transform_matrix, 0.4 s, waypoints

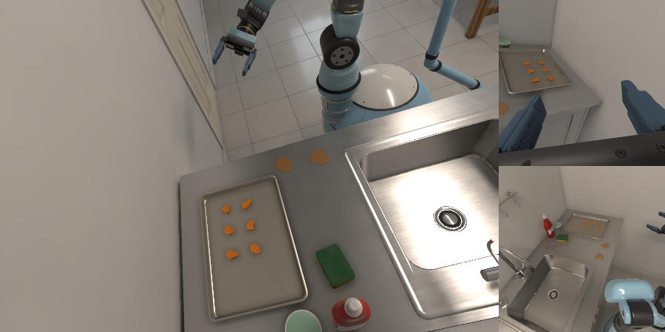R 577 140 1163, 57 80 -18, 78 -47 42, 94. Camera 519 948 1703, 10 -58 -81, -96 17 -24
matrix: -0.249 0.780 0.573 0.577 0.380 -0.466 0.799 0.140 0.891 0.417 -0.180 1.163; gripper: 0.094

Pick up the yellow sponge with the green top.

matrix: -0.198 0.910 0.365 0.547 0.441 -0.250 0.862 0.292 0.875 0.332 -0.352 1.148
